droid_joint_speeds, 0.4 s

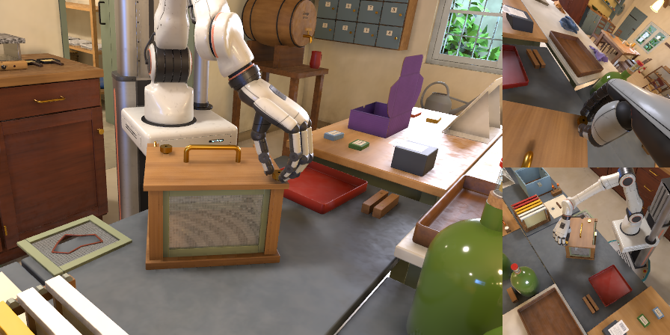R joints 8 15 110 33 53 -104, 607 49 950, -2 1 -100, 63 77 0, 17, tips 20 50 175, 30 91 178, 6 86 178, -18 83 172, -39 87 155. Torso joints 496. Base. Camera 1278 -424 1282, -79 48 -38, 49 87 8

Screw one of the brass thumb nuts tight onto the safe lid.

[-0.23, -0.30, 0.38, -0.08, -1.00, 1.65, 0.98, 0.002, 0.001, 0.000, 0.000, 0.000, 0.000, 0.000, 0.000, 0.000, 0.000, 0.000, 0.000, 0.000, 0.000, 0.000, 0.000, 0.000, 0.000, 0.000]
